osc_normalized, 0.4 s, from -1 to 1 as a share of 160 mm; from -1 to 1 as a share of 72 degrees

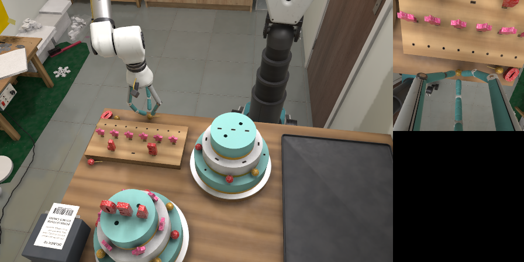R 429 -409 863, 0 0 -100, -28 -96 0, 18, tips 0 -16 199, 13 8 200, -13 8 200. Base. Camera 1039 -29 1638, -58 -20 -79, -27 96 -4

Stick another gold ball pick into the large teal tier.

[-0.153, -0.040, 0.215, 0.000, 0.000, 0.000, 0.80, 0.000, 0.000, 0.000, 0.000, 0.000, 0.000, 0.000, 0.000, 0.000, 0.000, 0.000, 0.000]
